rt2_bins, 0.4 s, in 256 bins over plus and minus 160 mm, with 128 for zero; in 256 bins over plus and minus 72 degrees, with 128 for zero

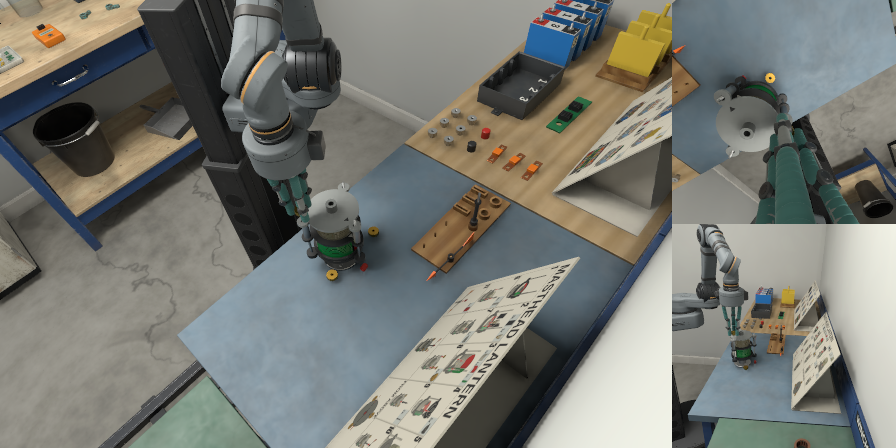R 239 -366 1042, 1 5 -100, -34 -94 -5, 23. Base. Camera 512 -845 1667, -25 57 -78, 96 25 -12

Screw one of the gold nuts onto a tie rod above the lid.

0 126 128 118 128 128 128 220 128 128 128
